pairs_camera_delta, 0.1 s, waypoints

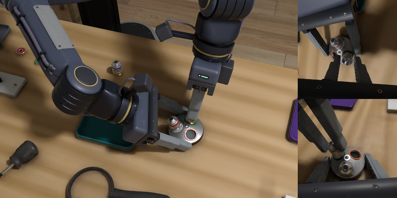R 67 56 702, 85 32 42, -1 81 -59, 69. L 88 17 691, -15 79 59, 26 -54 80, 27. Camera 1418, -5 -59 -80

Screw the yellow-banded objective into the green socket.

R: position x=+0 y=-1 z=-1 rotation rx=+0.1 ry=+0.1 rz=+0.2 grip=-13 | L: position x=+0 y=+0 z=+0 rotation rx=+2.7 ry=-13.7 rz=-10.3
